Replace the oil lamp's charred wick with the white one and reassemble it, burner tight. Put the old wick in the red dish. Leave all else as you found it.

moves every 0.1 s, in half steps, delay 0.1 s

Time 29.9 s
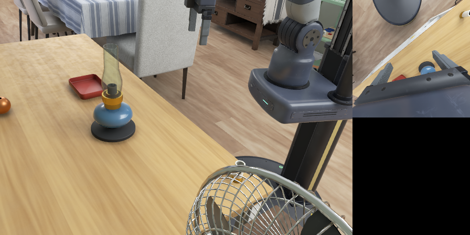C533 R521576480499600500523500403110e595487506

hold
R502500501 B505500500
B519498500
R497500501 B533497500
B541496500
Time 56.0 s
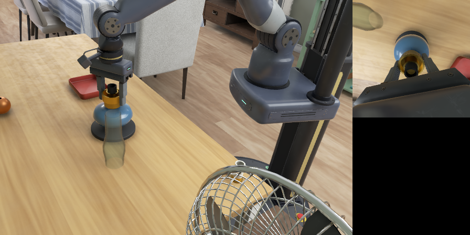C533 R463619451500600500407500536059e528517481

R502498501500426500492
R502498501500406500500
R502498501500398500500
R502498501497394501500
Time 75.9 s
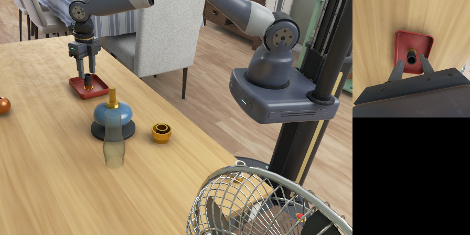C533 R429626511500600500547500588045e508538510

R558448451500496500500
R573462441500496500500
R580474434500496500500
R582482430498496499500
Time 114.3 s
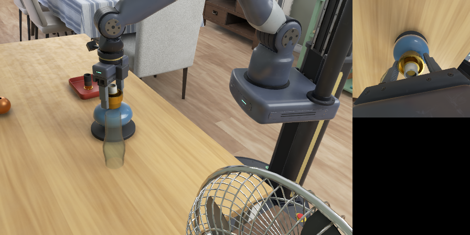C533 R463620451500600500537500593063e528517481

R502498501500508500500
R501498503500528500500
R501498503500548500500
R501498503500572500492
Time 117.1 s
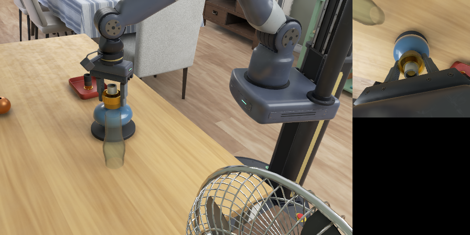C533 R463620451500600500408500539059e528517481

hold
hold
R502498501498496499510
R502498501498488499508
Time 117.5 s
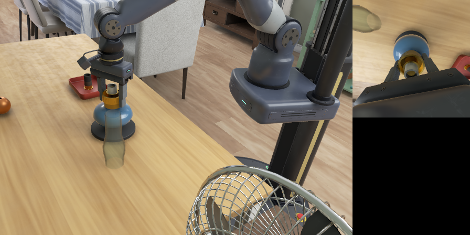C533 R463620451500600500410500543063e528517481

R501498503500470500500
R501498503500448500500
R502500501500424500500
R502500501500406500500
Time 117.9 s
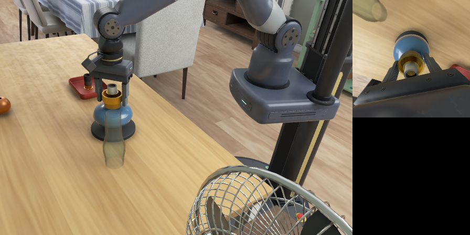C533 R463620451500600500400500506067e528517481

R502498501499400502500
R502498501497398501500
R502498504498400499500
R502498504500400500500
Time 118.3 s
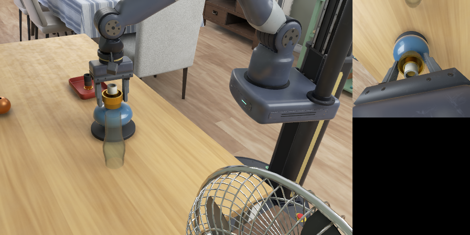C533 R463620451500600500423500436067e528517481

R502498501500398500500
R502498501500398500500
R502498501500398500500
R502498501500398500500
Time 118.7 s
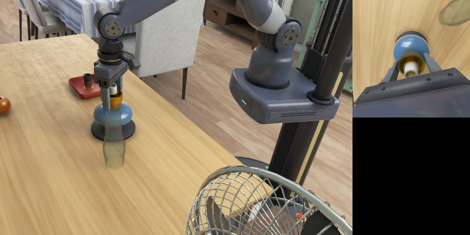C533 R463620451500600501491501400067e528517480

R502498501498398499500
R501498503498400499500
R501498503499400502500
R502498501499400502500
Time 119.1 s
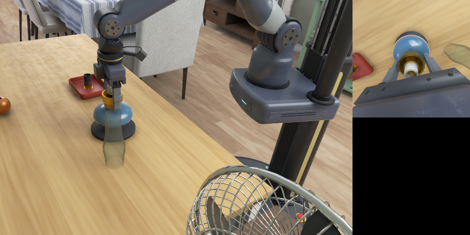C533 R463620451500600500562500422067e528517481

R502498501500398500500
R502498501500398500500
R502498501500396500500
R502498501500398500500
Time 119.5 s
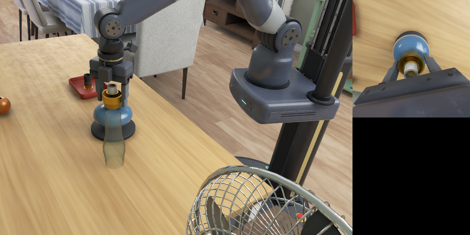C533 R463620451500600500599500487067e528517480

R501498503498398499500
R501498503498398499500
R501498503499398502500
R502498501499400502500
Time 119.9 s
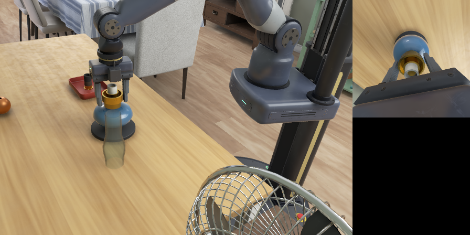C533 R462620451500600500580500560067e528517481

R503498502500414500500
R503498502500434500500
R502498501500458500500
R502498501500478500485
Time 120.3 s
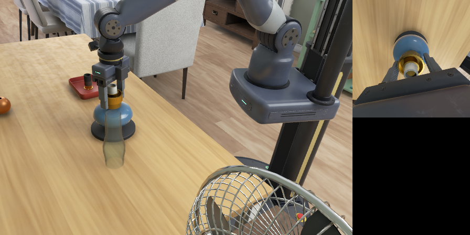C533 R463620451500600500540500592067e528517481

R502500501500494500500
R502498501500508500500
R501498503500526500500
R501498503500546500500
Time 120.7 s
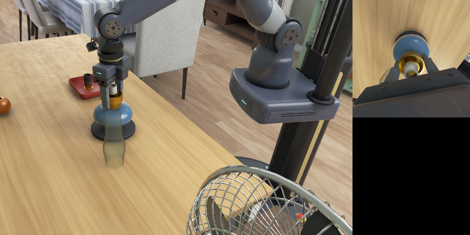C533 R463620451500600500545500589059e528517481

R501498503500572500492
R501498503500592500500
R501498503500600500500
R501498503500602500500
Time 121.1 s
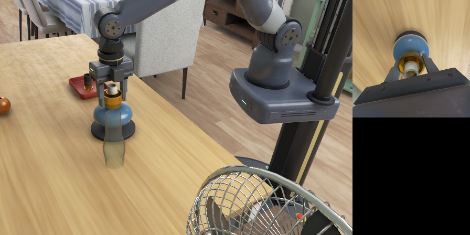C533 R463620451500600500589500545059e528517481

R501498503502604501500
R501498503502602501500
R502498501500602500500
R502498501500604500500
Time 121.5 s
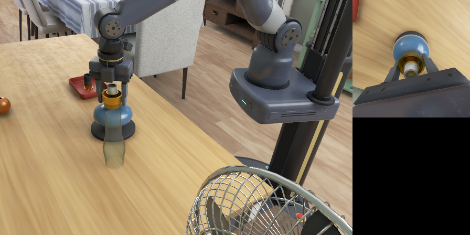C533 R463620451500600500595500469059e528517481

R501498503500602500500
R501498503500602500500
R501498503500604500500
R502498504500602500500
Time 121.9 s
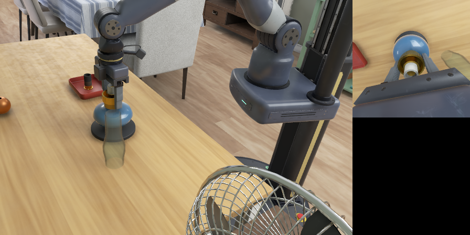C533 R463620451500600500546500411059e528517481

R503498502501602498500
R503498502501602498500
R502498501502602501500
R501498503502602501500
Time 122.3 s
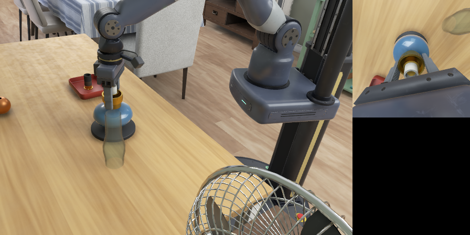C533 R463620451500600500471500404059e528517481

R502498501503602499500
R503498502501602498500
R502498501501602498500
R502498501501602498500
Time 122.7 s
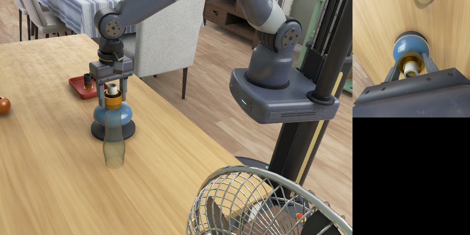C533 R463621451500600500412500452059e528517481

R502498501501596498500
R502498501501586498500
R502498501501574498500
R502498501501564498500
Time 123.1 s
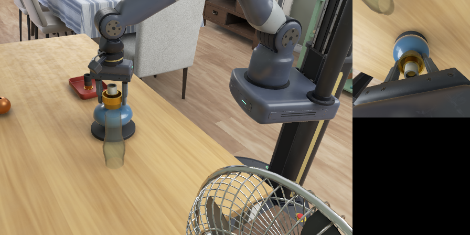C533 R463621451500600500401500514059e528517481

R502498501501552498500
R502500504499542497500
R502500504498524499500
hold
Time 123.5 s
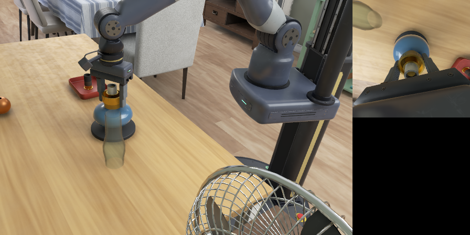C533 R463621451500600500409500541059e528517481

hold
R502498501501504498513
hold
hold
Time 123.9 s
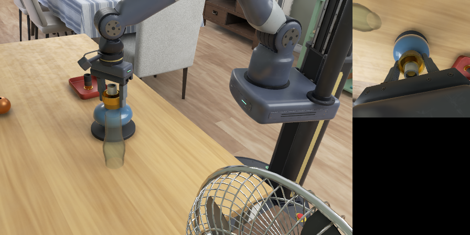C533 R463621451500600500410500543068e528517480

hold
R502496501
R502484501
R502464501
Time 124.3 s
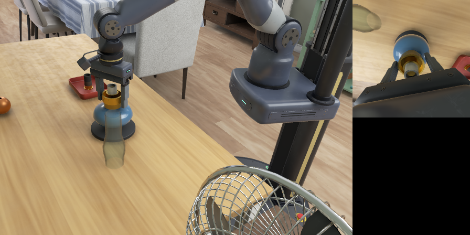C533 R463619451501600500410500543072e528517481

R501436503499498502500
R500416500
R503420488500498500500
R508434472501498498488
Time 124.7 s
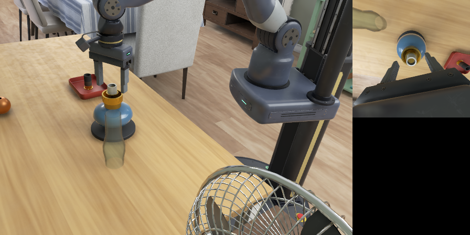C533 R463604450500600500409500542072e533511482

R514454443
R518468413500498500500
R521486396
R522498394500498500500
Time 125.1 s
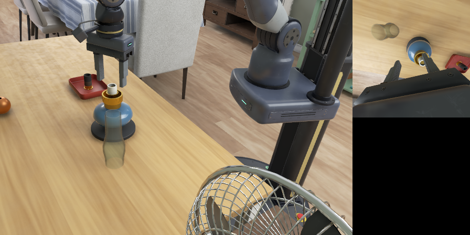C533 R466597432500600501409500541060e535514475

R521506400
R517510417497498501500
R512512442
R507510469
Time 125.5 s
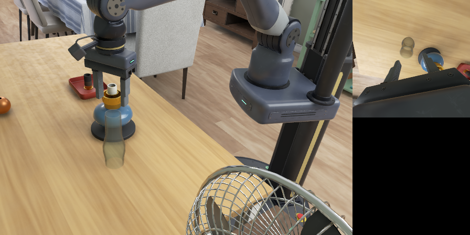C533 R470599414500600500408500540060e534521465

R503508490500500500500
R503504499
hold
hold
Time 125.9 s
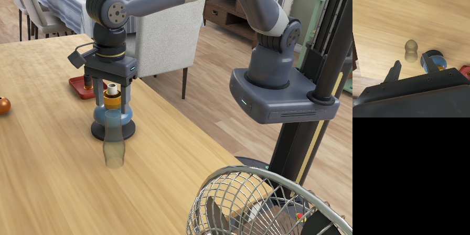C533 R470600412500600500408500540060e534522463

hold
R502510501
R500526500
R500548500
R501560503
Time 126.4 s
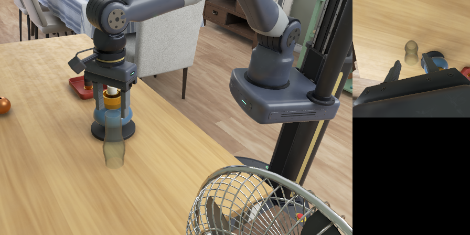C533 R470607412500600500408500540060e533524462

R502548504
R502526504
R502510501
hold
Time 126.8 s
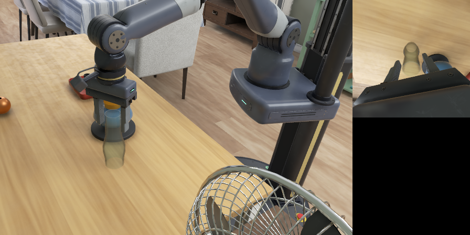C533 R470614412500600500408500540060e531526461

hold
R502496504500500500477
hold
R501498503
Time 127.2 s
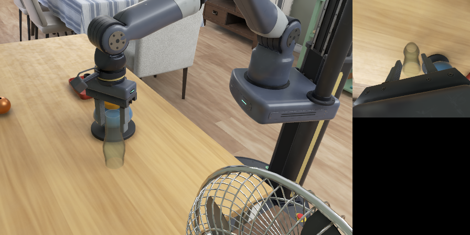C533 R470614412500600500408500540046e531526461

hold
hold
hold
R501498503499500502495
hold
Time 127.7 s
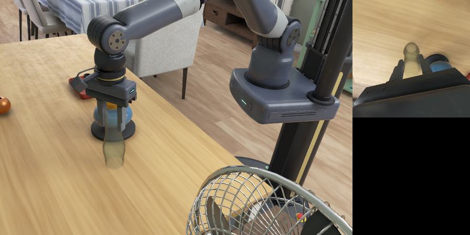C533 R470614412500600500408500540040e531526461

hold
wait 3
R502484501
R502464501
R501432505
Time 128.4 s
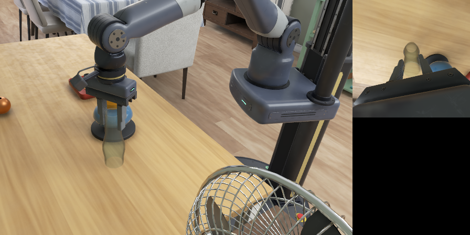C533 R470611412500600500408500540040e532525462

R501408510
R498398520
R495398532
R493402547
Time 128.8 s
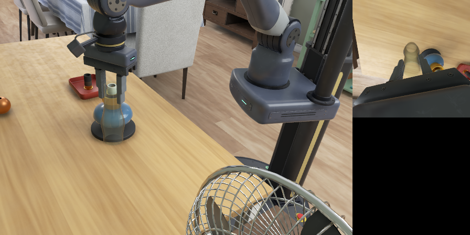C533 R469590415500600500408500540040e535518467

R492408560
R490418571
R485426582
R485442591
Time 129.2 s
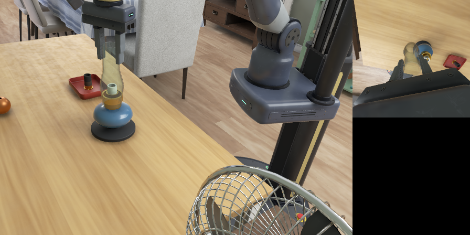C533 R466572430500600500408500540040e538510476

R486458597
R488482586
R490504571
R494518545
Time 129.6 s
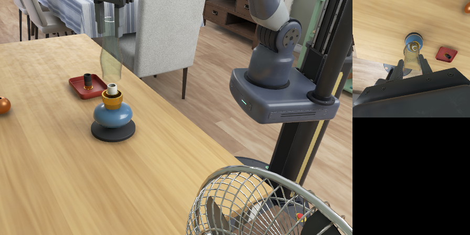C533 R463568449500600500408500540040e539505485

R499520521
R500518507500500500500
R501514503
R502510501
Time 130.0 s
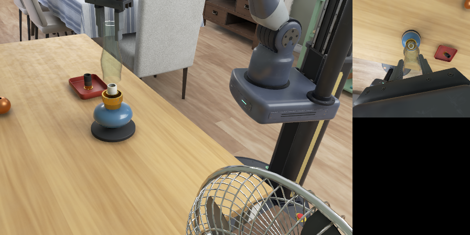C533 R463572451500600500408500540040e539505486

R502506501
hold
R502500501
hold
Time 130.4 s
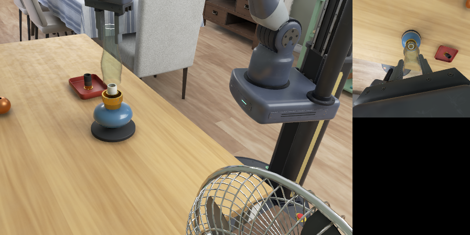C533 R463574451500600500408500540040e539505486

hold
R503498502
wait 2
R502500501
R501504498
R501508498
R502508501
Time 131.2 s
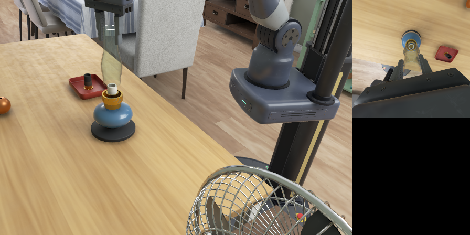C533 R463574451500600500408500540040e539506485

R502508504
R502508504
R502508501
R502508501
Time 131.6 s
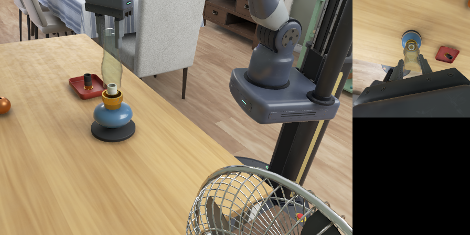C533 R463577451500600500408500540040e539506485

R502508501
R501508503
R501508503
R503508502
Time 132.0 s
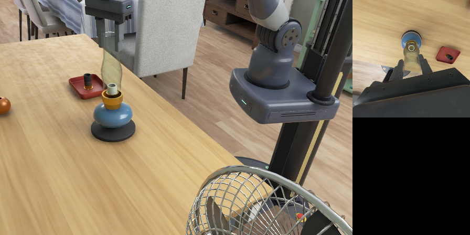C533 R463579451500600500408500540040e538506485

R503508502
R502508501
R502508501
R502508501
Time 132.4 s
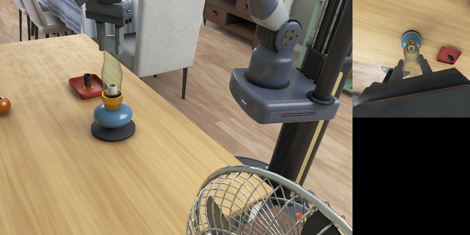C533 R463581451500600500408500540040e538506485

R501508503
R502508504
R503508502
R502508501
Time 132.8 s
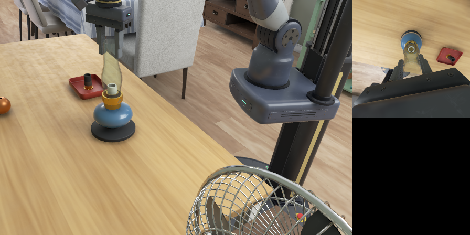C533 R463584451500600500408500540040e538507485

R502508501
R501508503
R501508503
R503508502
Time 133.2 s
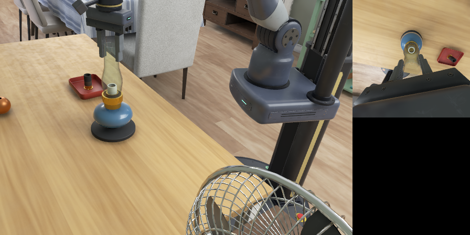C533 R463586451500600500408500540040e537507485

R503508502
R502498501
hold
hold
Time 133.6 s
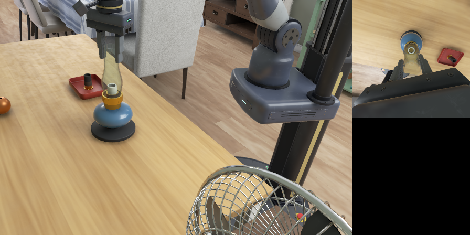C533 R463586451500600500408500540040e537507485

hold
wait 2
R502498504500500500514
hold
hold
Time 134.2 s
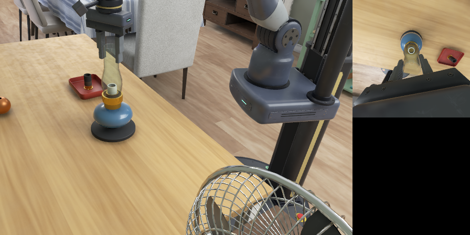C533 R463586451500600500408500540051e537507485

hold
R502496501500500500540
R502484501500500500540
R502470501500500500540
